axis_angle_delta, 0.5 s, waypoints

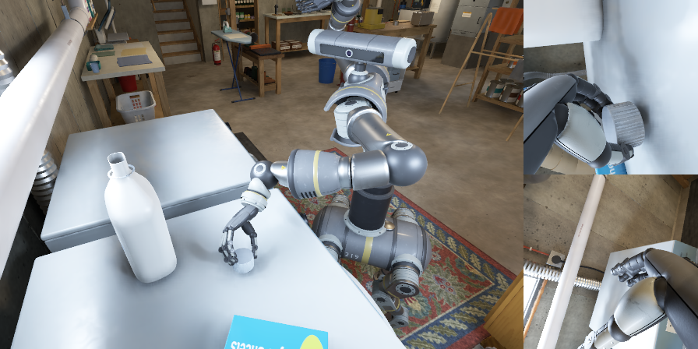R 393 -112 504, 31 95 3, 88 -27 -40, 81, tips 13 -10 103, 18 89 104, 3 90 105, -11 90 102, -24 88 86. L 316 704 34, -48 58 -66, -77 -64 -1, 42, tips 13 -14 105, 17 -69 105, 3 -68 105, -10 -61 102, -23 -62 92. Camera 107 1087 563, 31 -76 -57, -93 -36 -2

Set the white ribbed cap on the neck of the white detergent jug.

right position: 0.0 0.0 0.0
left position: 5.0 0.3 11.0; rotation: 0.12 0.66 0.74 0.7; gripper: 2.7; thumb: 0.3 -3.1 -1.0; index: 0.0 2.1 -0.4; middle: 0.1 1.4 -0.3; ring: 0.0 0.0 0.0; little: 0.0 0.0 0.0
